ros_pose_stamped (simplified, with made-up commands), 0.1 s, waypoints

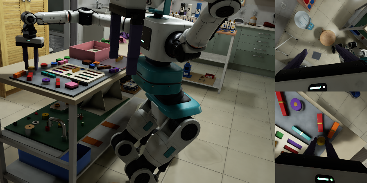R 617 -336 47, 0 -1 -100, 94 -34 0, 38. L 406 472 324, 0 0 -100, 0 -100 0, 128. Base. Camera 629 1069 508, -39 -84 -38, -92 38 10
right_pose: {position: {x: 0.6168, y: -0.3355, z: 0.0473}, orientation: {x: 0.818, y: 0.575, z: -0.002, w: 0.003}}
right_gripper: {position: 0.0376}
left_pose: {position: {x: 0.4058, y: 0.4716, z: 0.3242}, orientation: {x: -1.000, y: 0.000, z: 0.000, w: 0.000}}
left_gripper: {position: 0.1280}
base: {forward: 0.0000, left: 0.0000, turn_left: 0.000}

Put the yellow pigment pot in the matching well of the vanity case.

right_pose: {position: {x: 0.6020, y: -0.3457, z: 0.1001}, orientation: {x: 0.820, y: 0.572, z: 0.002, w: 0.000}}
right_gripper: {position: 0.0344}
left_pose: {position: {x: 0.4054, y: 0.4717, z: 0.3243}, orientation: {x: -1.000, y: 0.000, z: 0.000, w: 0.000}}
base: {forward: 0.0002, left: 0.0000, turn_left: 0.000}
